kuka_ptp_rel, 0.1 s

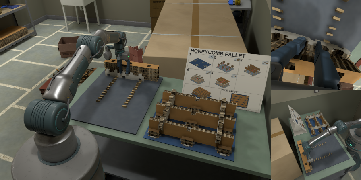R joints 4 70 42 0 68 3, 789 -59 63, 0 0 -100, 14 99 0, 32. Torso joints 186. Base. Camera -500 -481 872, 79 20 -58, 22 -98 -5

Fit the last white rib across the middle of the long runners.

; hold
